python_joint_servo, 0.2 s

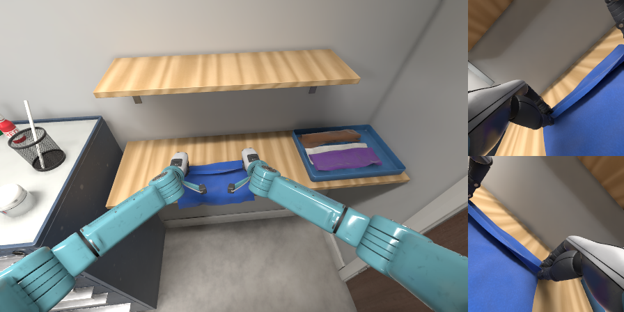R joints 38 17 -57 76 -15 -50 68, 599 -109 26, 36 0 -93, 93 -1 36, 0, tips 15 42 126, 20 51 126, 5 49 126. L joints 40 16 -58 73 -14 -48 68, 607 105 25, 35 0 -94, -93 1 -35, 0, tips 11 -40 125, 20 -49 125, 4 -50 126. Torso joints 378. Base. Camera 124 -9 613, 67 -8 -74, -12 -99 0
right.servo_j([0.671, 0.297, -0.997, 1.320, -0.259, -0.873, 1.188])
right.gripper.move(0.000)
right.move_thumb(0.015, 0.042, 0.126)
right.move_index(0.020, 0.051, 0.126)
right.move_middle(0.005, 0.049, 0.126)
left.servo_j([0.703, 0.286, -1.021, 1.273, -0.239, -0.840, 1.191])
left.gripper.move(0.000)
left.move_thumb(0.011, -0.040, 0.125)
left.move_index(0.020, -0.049, 0.125)
left.move_middle(0.004, -0.050, 0.126)
torso.move(0.378)
base.move(0.000, 0.000, 0.000)

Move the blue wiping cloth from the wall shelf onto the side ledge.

right.servo_j([0.665, 0.297, -0.996, 1.315, -0.252, -0.868, 1.187])
right.move_thumb(0.018, 0.066, 0.116)
right.move_index(0.019, 0.034, 0.118)
right.move_middle(0.005, 0.040, 0.122)
left.servo_j([0.700, 0.286, -1.021, 1.269, -0.231, -0.840, 1.186])
left.move_thumb(0.017, -0.063, 0.116)
left.move_index(0.019, -0.034, 0.119)
left.move_middle(0.005, -0.041, 0.121)
